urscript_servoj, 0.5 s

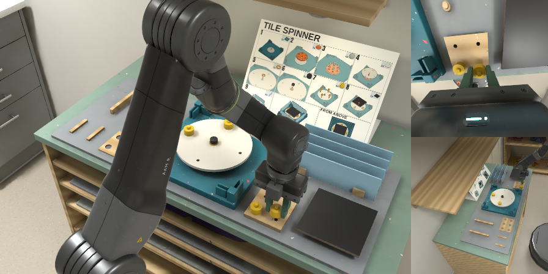R joints 13 38 100 0 43 -13, 467 -161 62, 0 0 -100, 0 -100 0, 29. Torso joints 494. Base. Camera -214 -396 888, 64 41 -65, 53 -85 -1
servoj([0.2281, 0.6601, 1.7380, 0.0024, 0.7422, -0.2281])
rq_move(189)
set_torso([0.494])
set_base([0.000, 0.000, 0.0000])

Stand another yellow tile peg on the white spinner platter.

servoj([0.0921, 0.5713, 1.6118, 0.0020, 0.9574, -0.0915])
rq_move(211)
